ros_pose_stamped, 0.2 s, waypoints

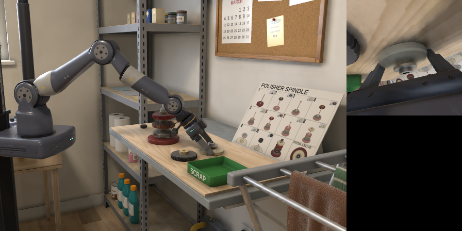R 801 44 870, 65 4 -75, -6 100 0, 97. Base. Camera 950 -1282 1277, -22 95 -21, 97 22 0
pose: {position: {x: 0.8008, y: 0.0442, z: 0.8703}, orientation: {x: -0.029, y: 0.936, z: 0.011, w: 0.350}}
gripper: {position: 0.0971}
base: {forward: 0.0000, left: 0.0000, turn_left: 0.000}

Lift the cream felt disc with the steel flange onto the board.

pose: {position: {x: 0.8006, y: 0.0444, z: 0.8684}, orientation: {x: -0.029, y: 0.936, z: 0.012, w: 0.349}}
gripper: {position: 0.1081}
